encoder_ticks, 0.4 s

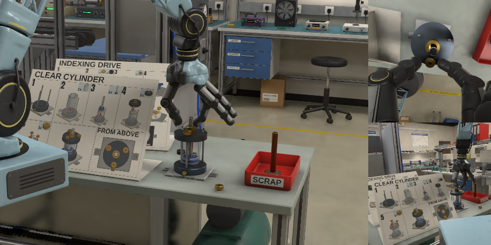R joints -15 25 -21 113 19 39 41, 673 -9 171, 10 5 -99, 51 -86 1, 29, tips 0 -28 176, 30 125 157, 0 25 178, -30 125 157. Torso joints 475. Camera -582 -1121 602, 72 65 -26, 67 -74 2
1880,2334,1812,3336,2264,2495,2516,29,0,-28,176,30,125,157,0,25,178,-30,125,157,475

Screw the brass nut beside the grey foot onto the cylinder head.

1893,2317,1787,3395,2257,2474,2532,30,0,-29,176,30,125,157,0,26,178,-30,125,156,475
